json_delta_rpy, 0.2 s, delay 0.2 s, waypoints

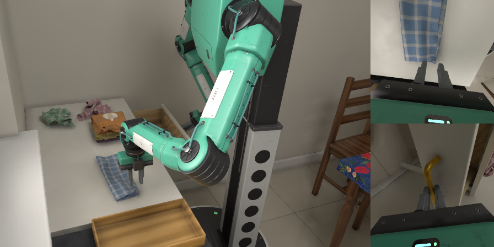R 78 -406 701, 77 -23 -60, 63 10 77, 12. L 391 158 838, -1 0 -100, -99 -15 1, 25. Base. Camera 506 1152 1633, -24 -84 -49, -97 23 7

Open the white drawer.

{"right": {"position": {"x": -18.1, "y": 0.4, "z": 2.4}, "rotation": {"roll": 0.8, "pitch": 0.5, "yaw": 0.1}, "grip": 0.00}, "left": {"position": {"x": -0.3, "y": 0.5, "z": -0.2}, "rotation": {"roll": 0.2, "pitch": -0.1, "yaw": 0.0}}, "base": {"forward": 0.1, "left": -0.8, "turn_left": 0.0}}
